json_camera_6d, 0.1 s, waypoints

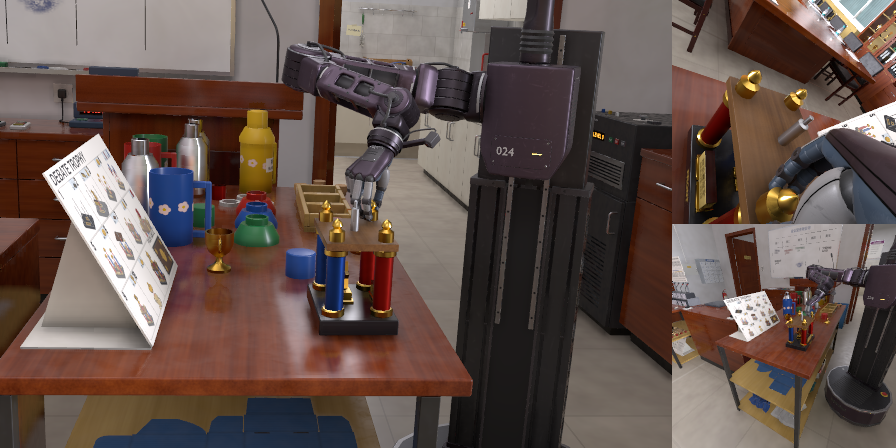R 61 -20 1440, -5 97 24, -58 16 -80, 18, tips 8 22 104, 19 54 105, 4 52 104, -8 34 49, -18 34 44. Base. Camera 1245, 5 -97 -23
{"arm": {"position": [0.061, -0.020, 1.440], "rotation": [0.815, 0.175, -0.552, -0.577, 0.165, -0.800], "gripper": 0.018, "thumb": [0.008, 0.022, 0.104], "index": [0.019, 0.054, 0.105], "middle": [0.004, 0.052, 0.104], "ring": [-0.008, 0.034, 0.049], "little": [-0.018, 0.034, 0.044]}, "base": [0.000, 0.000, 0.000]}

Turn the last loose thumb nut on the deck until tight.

{"arm": {"position": [0.062, -0.021, 1.438], "rotation": [0.970, 0.103, -0.218, -0.237, 0.223, -0.946], "gripper": 0.027, "thumb": [0.010, 0.018, 0.104], "index": [0.019, 0.060, 0.105], "middle": [0.004, 0.056, 0.104], "ring": [-0.009, 0.034, 0.049], "little": [-0.018, 0.033, 0.045]}, "base": [0.000, 0.000, 0.001]}
